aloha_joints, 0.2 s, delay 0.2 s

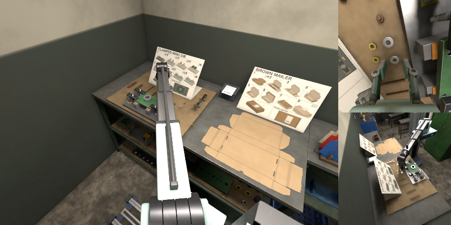R joints 51 90 189 187 0 -89 -36, 574 -652 54, 0 0 -100, 27 96 0, 40. Torso joints 658. Base. Camera 1 102 792, 41 -59 -70, -83 -56 0
[0.894, 1.563, 0.189, 0.187, -0.002, -1.561, -0.623, 0.42, 0.658, 0.000, 0.000, 0.000]

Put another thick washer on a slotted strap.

[0.894, 1.542, 0.189, 0.187, -0.002, -1.540, -0.623, 0.42, 0.658, 0.000, 0.000, 0.000]
